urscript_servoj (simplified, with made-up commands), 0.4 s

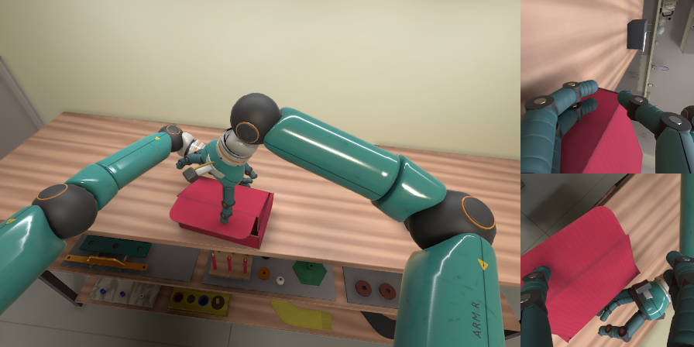R joints 115 54 -59 104 95 -76 25, 520 13 177, 16 44 -88, 59 68 44, 126, tips 0 -75 146, 12 74 147, -12 74 146. L joints 105 26 -64 25 -33 77 -96, 659 -66 79, -16 -92 -37, -11 -35 93, 22, tips 0 20 146, 12 -19 146, -12 -19 146. Torso joints 354. Base. Camera 174 -112 578, 71 2 -70, 9 -99 6
right: servoj([2.0030, 0.9502, -1.0363, 1.8121, 1.6649, -1.3257, 0.4423])
right: rq_move(0)
right: set_thumb([0.000, -0.075, 0.146])
right: set_index([0.012, 0.074, 0.147])
right: set_middle([-0.012, 0.074, 0.146])
left: servoj([1.8378, 0.4517, -1.1152, 0.4400, -0.5823, 1.3388, -1.6686])
left: rq_move(211)
left: set_thumb([0.000, 0.020, 0.146])
left: set_index([0.012, -0.019, 0.146])
left: set_middle([-0.012, -0.019, 0.146])
set_torso([0.354])
set_base([0.000, 0.000, 0.0000])

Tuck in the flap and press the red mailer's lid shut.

right: servoj([1.8551, 0.9811, -1.0595, 1.9407, 1.5354, -1.1861, 0.4830])
right: set_thumb([0.000, -0.076, 0.145])
right: set_index([0.012, 0.074, 0.146])
left: servoj([1.8428, 0.4383, -1.1152, 0.4197, -0.5828, 1.3533, -1.6774])
left: rq_move(210)
left: set_index([0.012, -0.019, 0.147])
left: set_middle([-0.012, -0.018, 0.146])
